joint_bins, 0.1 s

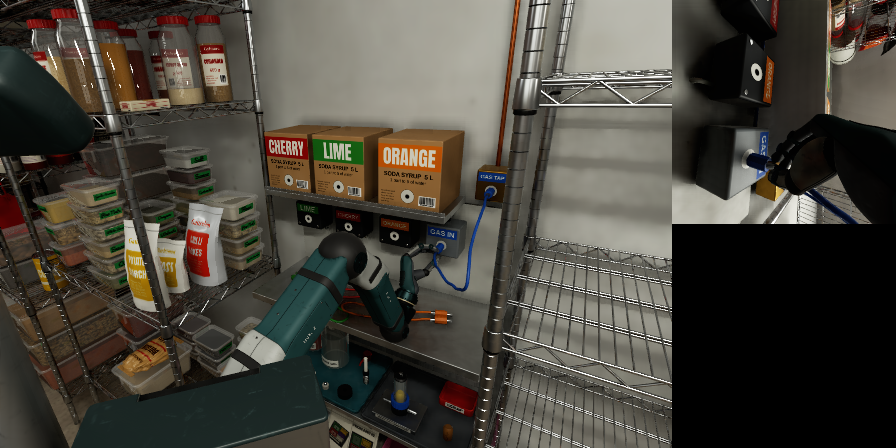R joints 56 52 100 -109 -46, 427 -568 1039, 11 -95 30, 48 32 82, 7, tips 15 33 124, 24 56 125, 6 55 125. Torso joints 526. Base. Camera -401 -65 1513, 90 -24 -37, -28 -96 -4

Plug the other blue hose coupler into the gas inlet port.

128 128 128 128 128 13 128 128 128 128 126 128 128 126 128 128 128 128 128
